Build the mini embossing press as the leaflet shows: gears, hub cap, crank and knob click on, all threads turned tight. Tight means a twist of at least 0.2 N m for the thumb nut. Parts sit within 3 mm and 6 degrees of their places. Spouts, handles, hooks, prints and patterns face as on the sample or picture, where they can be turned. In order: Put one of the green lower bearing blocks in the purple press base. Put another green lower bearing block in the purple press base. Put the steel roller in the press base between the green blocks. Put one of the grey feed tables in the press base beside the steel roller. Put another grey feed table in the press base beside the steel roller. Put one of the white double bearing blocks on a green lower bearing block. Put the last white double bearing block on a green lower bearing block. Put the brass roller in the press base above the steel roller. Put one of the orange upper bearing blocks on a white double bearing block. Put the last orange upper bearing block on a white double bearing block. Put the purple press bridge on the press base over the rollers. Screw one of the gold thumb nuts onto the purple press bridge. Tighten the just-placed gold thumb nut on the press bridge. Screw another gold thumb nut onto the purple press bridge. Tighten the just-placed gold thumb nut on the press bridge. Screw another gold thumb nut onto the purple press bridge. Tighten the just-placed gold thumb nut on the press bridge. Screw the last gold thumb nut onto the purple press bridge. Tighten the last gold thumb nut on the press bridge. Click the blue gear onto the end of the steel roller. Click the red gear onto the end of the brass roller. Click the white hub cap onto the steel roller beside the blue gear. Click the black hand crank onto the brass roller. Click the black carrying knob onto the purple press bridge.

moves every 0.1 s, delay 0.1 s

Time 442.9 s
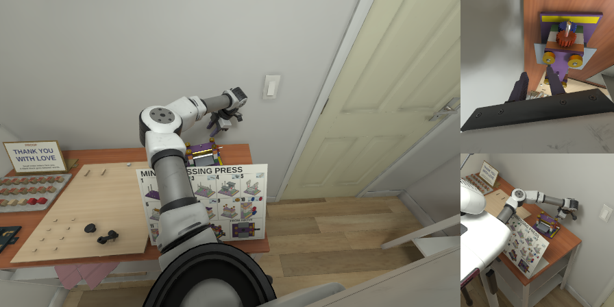C546 R472619410445583511540538416038e460555330 E485546

R445499496516494489500
R445500495516494488500
R445501494515495488500
R445501494515495488500
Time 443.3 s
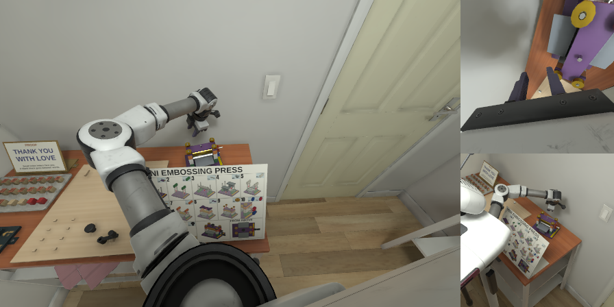C546 R450618408458587527554548430038e438554314 E485546

R445501493514494488500
R446500493514494487500
R446500492513494486500
R445500491513494486500
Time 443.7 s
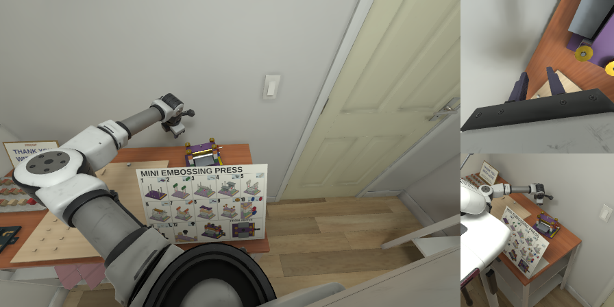C546 R427618405470586542567550445038e422558297 E485546

R446500490512494485500
R447500489512495484500
R447499488511495484500
R447499488510495484500
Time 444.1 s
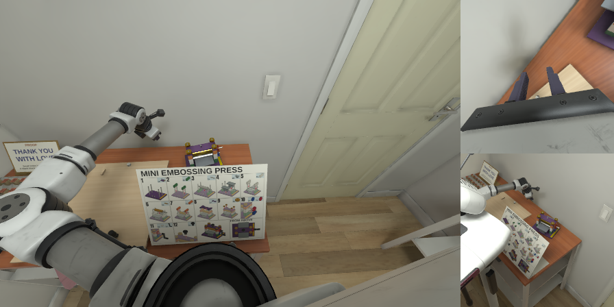C546 R405618400485582555581542459038e413567280 E485546

R448500488510495483500
R448502488510495483500
R450508488510495483500
R454515488510496484500
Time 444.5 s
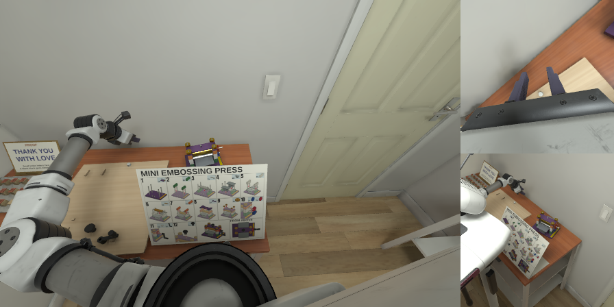C546 R383618395500576565592526470038e410579271 E485546

R462527488509496484500
R469537489508496485500
R480545491506497487500
R490545493504498490500
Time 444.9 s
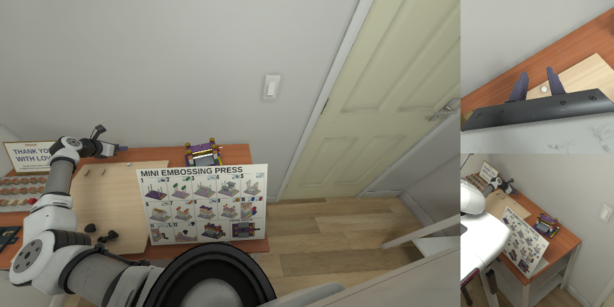C546 R368630390512566574597508477038e411592271 E485546

R497535496503498494500
R499523498502499497500
R500511499
hold
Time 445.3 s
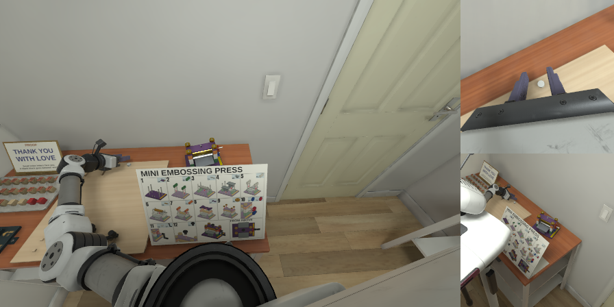C546 R366643388516561577598500479038e414602273 E485546

hold
R499500499
hold
hold
hold
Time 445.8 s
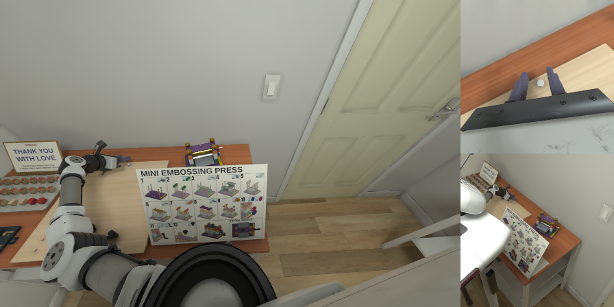C546 R366644388516561577598500479038e415602273 E485546

hold
Re496490499
Re495485497
Re494482498
Re495482500
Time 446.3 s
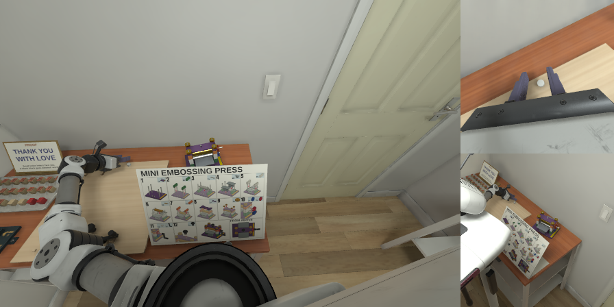C546 R366643388516562577598500479038e413599273 E485546

Re496482501
Re497485501
hold
R500500500
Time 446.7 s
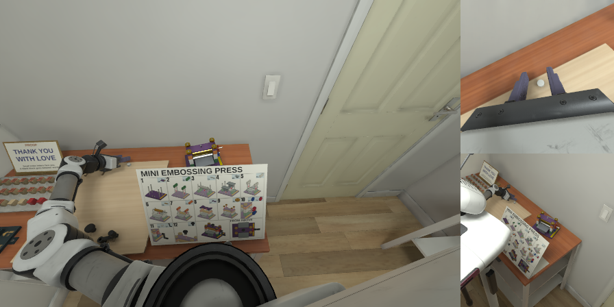C546 R366644388516562577598501479038e412592273 E485546

hold
hold
R500507500
R499515500
R499521499
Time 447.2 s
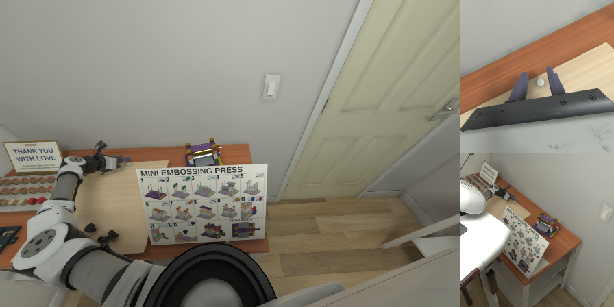C546 R366645388516562577598500479038e412592273 E485546

R500521499
R500518499
R500515500
R500509500
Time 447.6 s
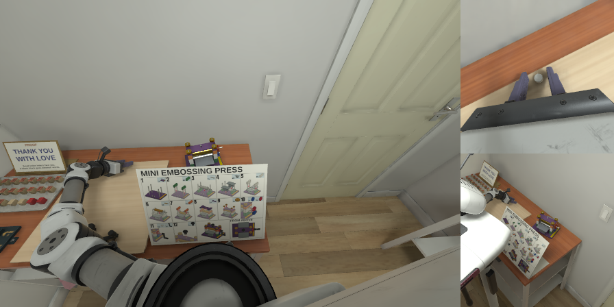C546 R366653388516561577598500479038e413597275 E485546

hold
hold
R500500500500500500469
hold
hold
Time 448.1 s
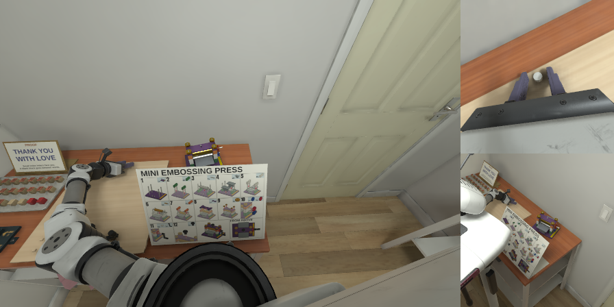C546 R366654388516561577598500479038e414598276 E485546

hold
hold
hold
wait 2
R500492500
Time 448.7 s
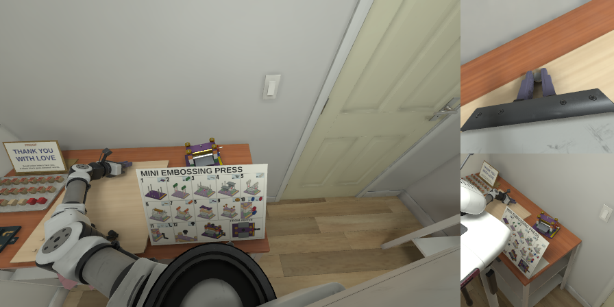C546 R366655388516561577598500479017e414598276 E485546

R502482502499500501500
R511470507498500504500
R522463512497501508500
R530461516496502511500
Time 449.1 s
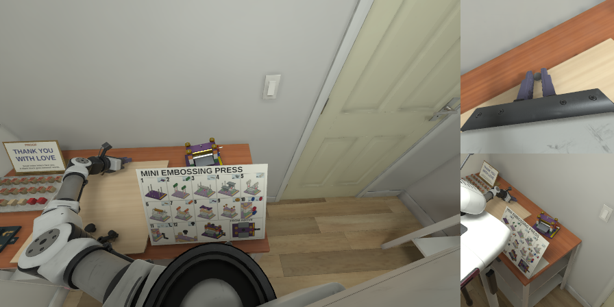C546 R369646390514563576598504479017e412593274 E485546

R535462518494503513500e495445501
R541468520493503514500
R544474521493504515500
R548482521492504516500
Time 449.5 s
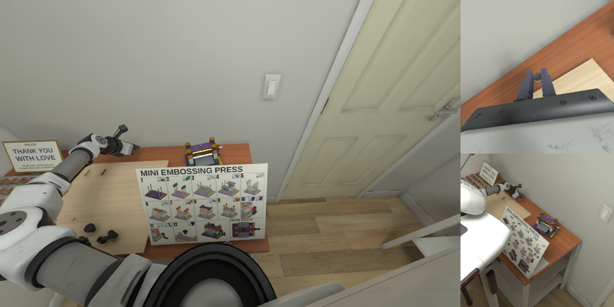C546 R385631397504571570595520474017e410572273 E485546

R549488521491504516500
R551494522490504516500e526457539
R551498522490504516500e524475537
R551501521490505516500e521490534
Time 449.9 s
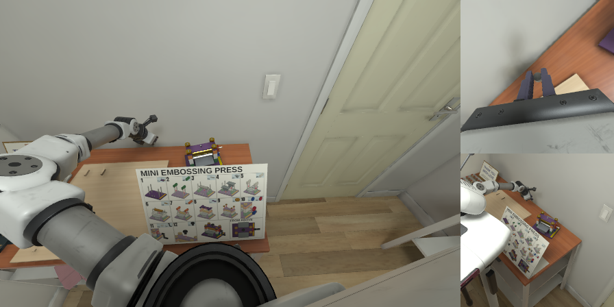C546 R405628407491579560586537465017e418551286 E485546

R552501520490505516500e520500534
R553500519489505515500e522505535
R553500517489504515500e526505538
R553501515488505515500
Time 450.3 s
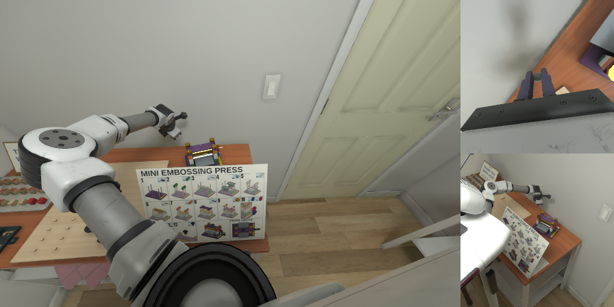C546 R427628415476584549574548453017e427549300 E485546

R555500513488505514500
R556499511487505513500
R556500509486505513500e541510537
R556501508486506512500e542515535
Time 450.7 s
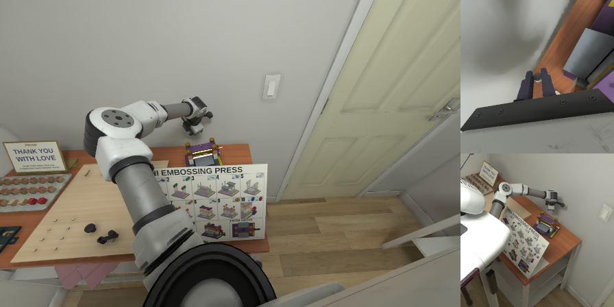C546 R449628420463585536560552439017e442549316 E485546

R556503506486506512500e547514533
R555505501485505512500
R554510496484505512500
R551518489484505512500
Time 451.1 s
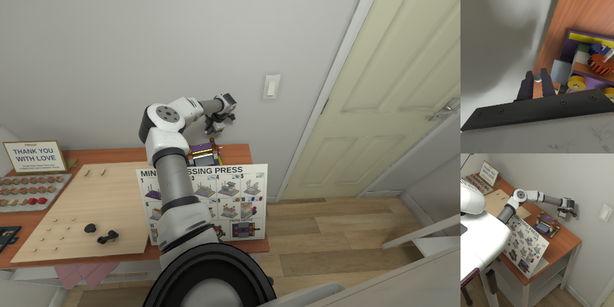C546 R472629422450584521546546424017e461554330 E485546

R547525483485505511500
R541531476486505509500
R534534472486504508500
R522532471488503507500
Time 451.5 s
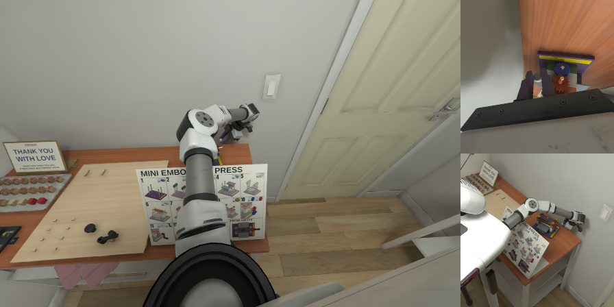C546 R491640414440579508534535413017e480562338 E485546

R512527474491502505500
R498516482495501502500
R490507490
R490501496
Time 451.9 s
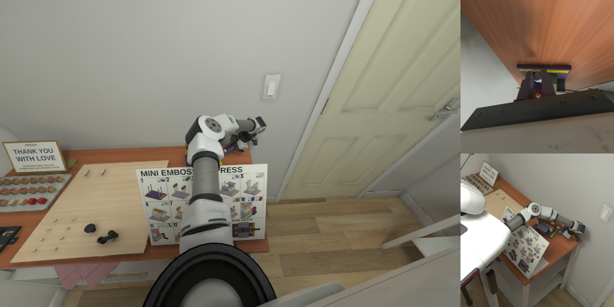C546 R494650405435576501530527408017e484568339 E485546

hold
hold
R499500500
R499500500
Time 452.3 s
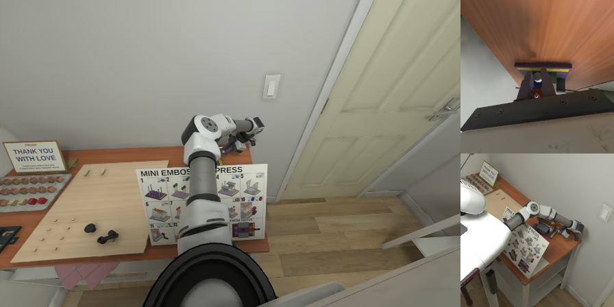C546 R492650404435576501530527408017e482567339 E485546

hold
hold
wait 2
R496500498500501499500
R492500497
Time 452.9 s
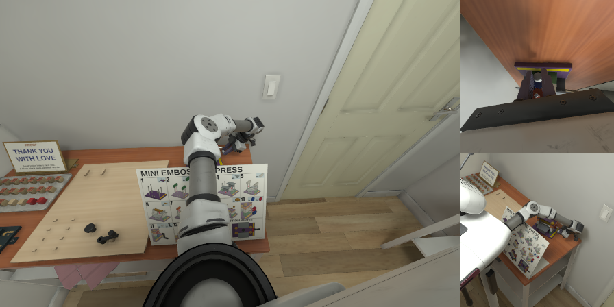C546 R492650404435576501530527408017e482567339 E485546

R491500497500500499500
R494501498
R495501498
R495500499
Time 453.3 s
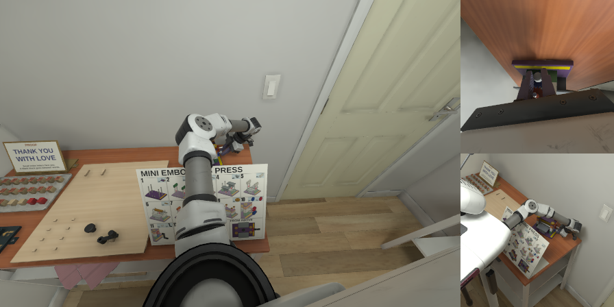C546 R489650403436577501530526408017e478566338 E485546

R496500499
hold
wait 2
R498500500
R496500499
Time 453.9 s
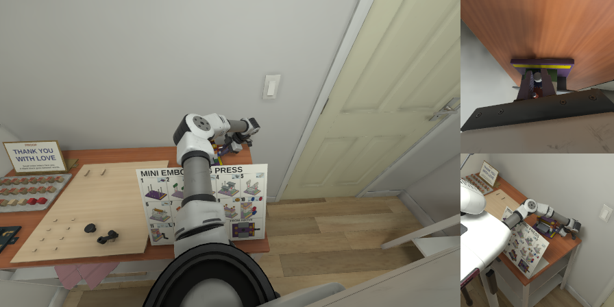C546 R488650403436577501530526408017e477566337 E485546

R493500499
R491501498500499501500
R489501498
R488501498499498502500
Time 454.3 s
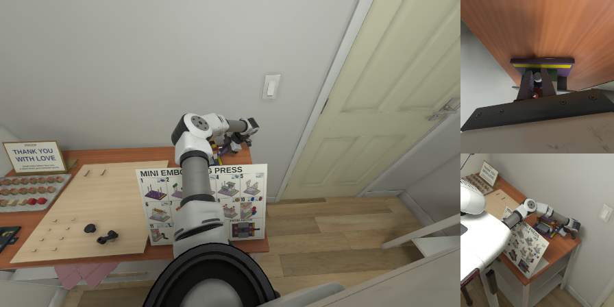C546 R487650403436577502530526408017e476565337 E485546

R488502498
hold
hold
R494501499500500501500
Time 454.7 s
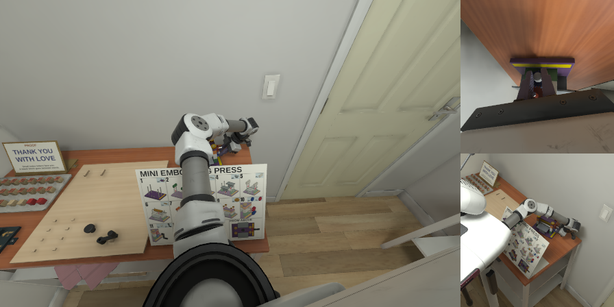C546 R486650403436577501530526408017e476565337 E485546

R499500500500500500500
R503500501500500500500
R505500501500500500500
R505500501
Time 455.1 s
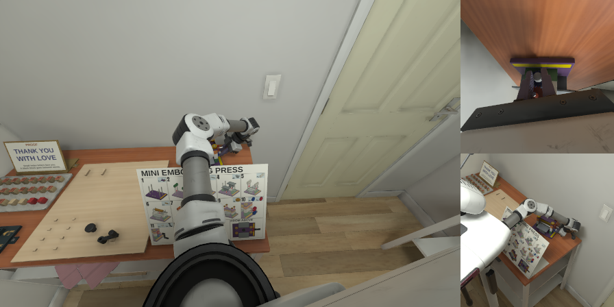C546 R488650403436577501530526408017e477565337 E485546

hold
hold
R500500500
R498500499
hold
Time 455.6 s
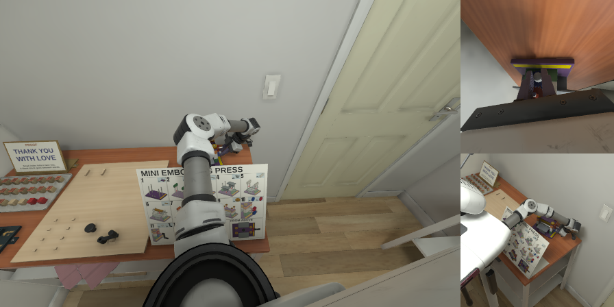C546 R488650403436577502529526408017e477566337 E485546

R498500500500499500510
R499500500
hold
hold
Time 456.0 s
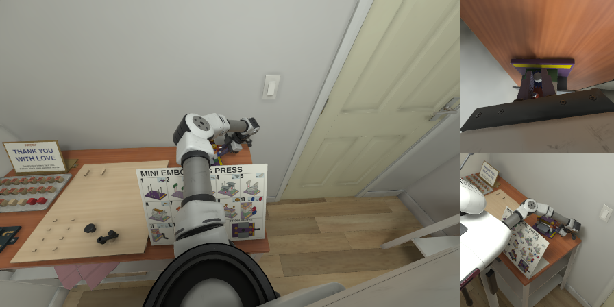C546 R488650403436577501530526408017e477565337 E485546

hold
hold
R500500500
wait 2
R506493500
R510485500500500500513
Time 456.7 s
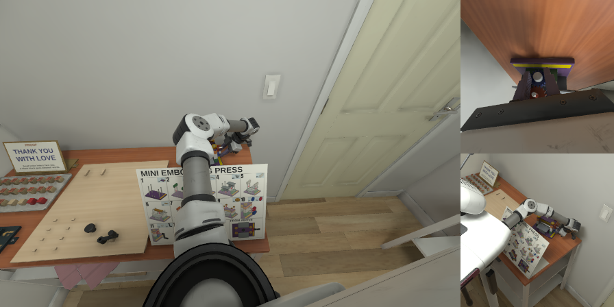C546 R487650403436577501530526408027e477565337 E485546

R509471500501501499500
R503461500501501498500
R497450502501500496500
R493445502501500495500
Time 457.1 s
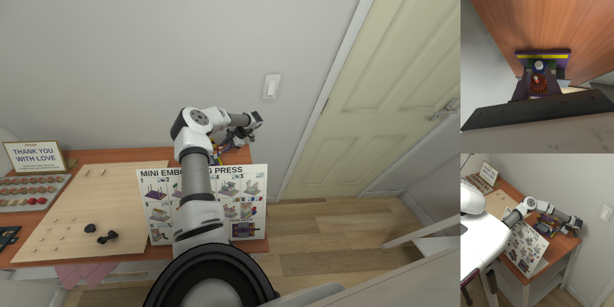C546 R490639403437578503529527408038e476559336 E485546

R490443501501500495500
R488444499501500495500
R482447495501500494500e474473480
R475452491502501492500e462481476
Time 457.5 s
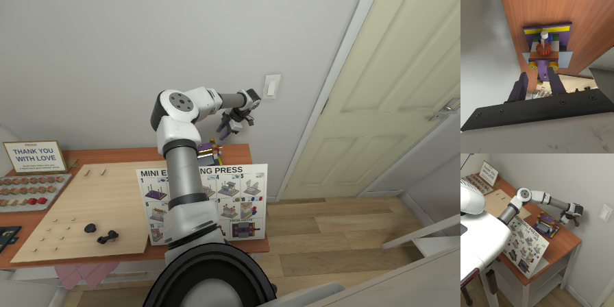C546 R487616403443582504531526409040e469545330 E485546

R466462484502501489500e448491470
R459472478503501488500e442496463
R455484474503501487500e439506459
R454492472503501487500e442510455
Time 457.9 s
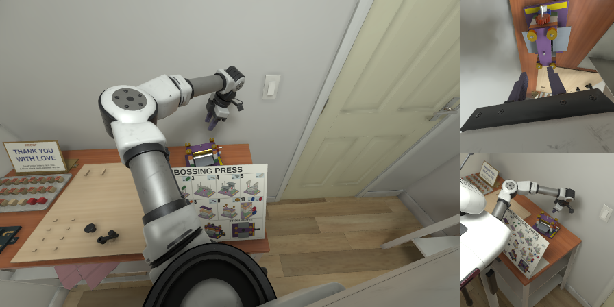C546 R474600397455589508533525409040e450540318 E485546

R452498471503501487500
R452501470503501487500
R453502469503501487500
R454501469503501487500
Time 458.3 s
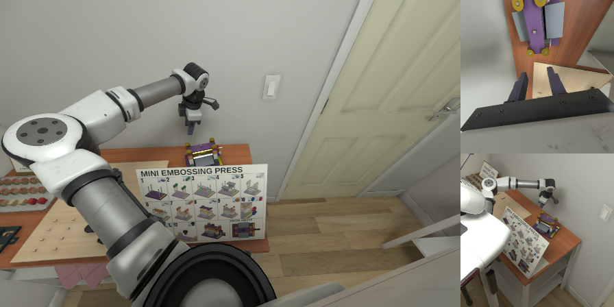C546 R455598385472595514536523409040e428543298 E485546

R454501469503501487500
R454501468502501487500
R455501466502501487500
R456500465503501487500
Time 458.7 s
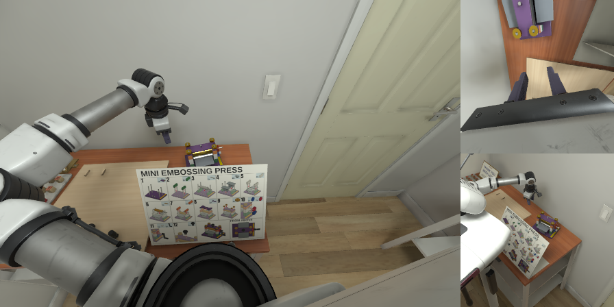C546 R436598371490598518538520410040e415550275 E485546

R457500465503502487500e488517452
R458500464502502487500
R459500462502501487500
R460500461502501487500
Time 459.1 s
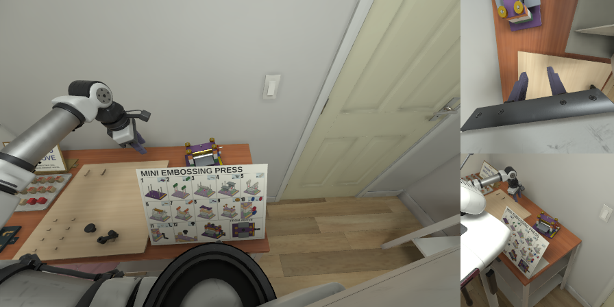C546 R418598357509597522539517410040e409557255 E485546

R460499461502501487500
R460499461502501487500
R460501460503501487500
R462503459503502486500
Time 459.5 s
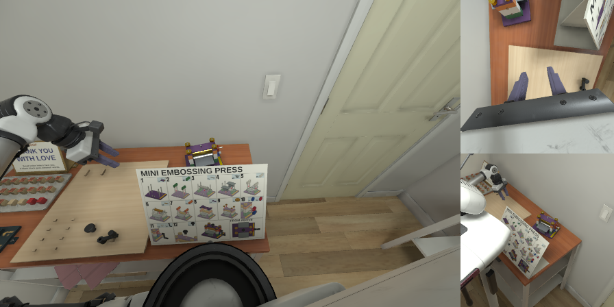C546 R401598340527593525541513410040e408566241 E485546

R465509459502502486500
R469516459502502486500
R476526460502501486500
R483535461502501487500
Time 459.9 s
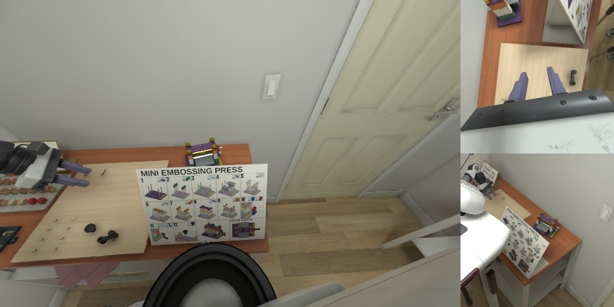C546 R387601323546584528540508409040e408574234 E485546

R492543465501502488500e505519484
R499547468501502489500e505518484
R504549471501501490500e506525485
R506551474501501491500e508532487
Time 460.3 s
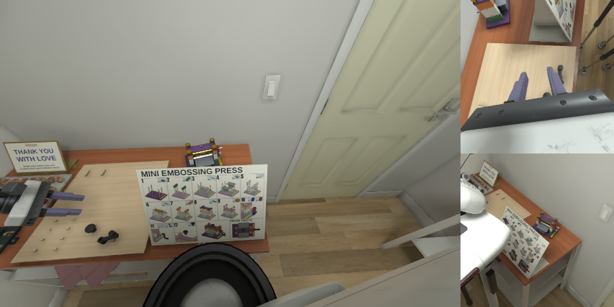C546 R382618308561574529540504408040e410584228 E485546

R506548476501501492500e508529490
R506544478501501492500e506520493
R505533483501501494500e503510496
R503521489500501496500e502503498
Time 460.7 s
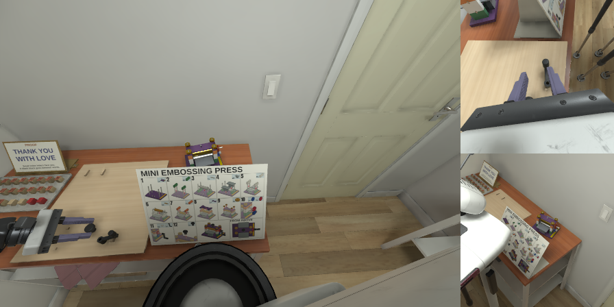C546 R385637298570565530539501408040e413595224 E485546

R501510495
hold
hold
hold
